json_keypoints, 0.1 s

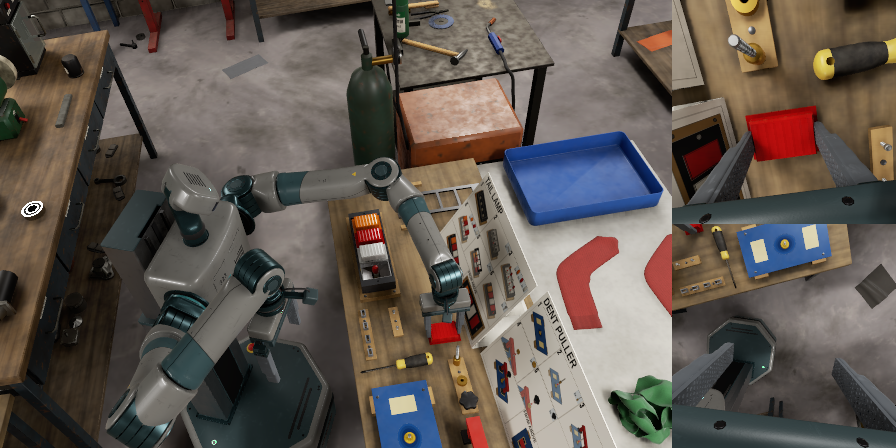R 417 -300 446, 0 0 -100, 0 -100 0, 128. L 703 62 25, 0 0 -100, -94 -35 0, 75. Base. Camera 805 -856 1541, -25 62 -75, 96 26 -11
{"right": {"points": [417.0, -300.2, 565.8, 416.7, -226.2, 445.8, 416.8, -374.2, 445.8]}, "left": {"points": [703.0, 62.6, 144.7, 658.5, 45.8, 24.7, 747.4, 79.1, 24.6]}, "base": [0.0, 0.0, 0.000]}

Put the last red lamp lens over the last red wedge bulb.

{"right": {"points": [417.2, -300.2, 565.8, 416.8, -226.3, 445.7, 416.8, -374.3, 445.8]}, "left": {"points": [702.9, 62.6, 151.7, 663.0, 47.7, 31.7, 742.5, 77.5, 31.6]}, "base": [-0.1, 0.0, 0.000]}
